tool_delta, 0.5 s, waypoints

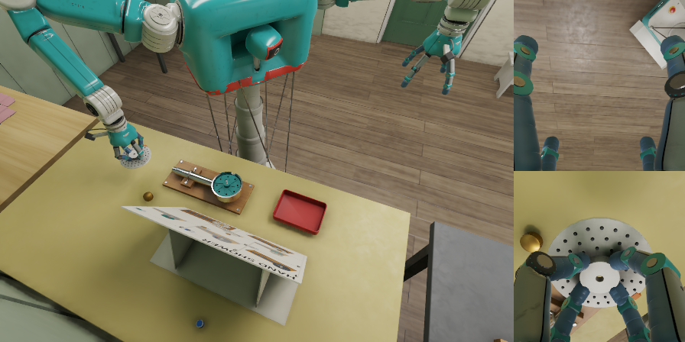R -422 680 574, 0 100 -1, 51 1 86, 29, tips 0 -21 122, 21 0 122, 0 22 123, -22 0 123. L 462 466 664, 0 100 0, -90 0 -44, 126, tips 0 73 123, 73 0 123, 0 -73 123, -73 0 123. Base. Camera 792, -2 81 59, 100 2 0

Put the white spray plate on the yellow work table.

R522494582500500500485t500513494i482500491m500481491r519500491 L501500501 B500500500
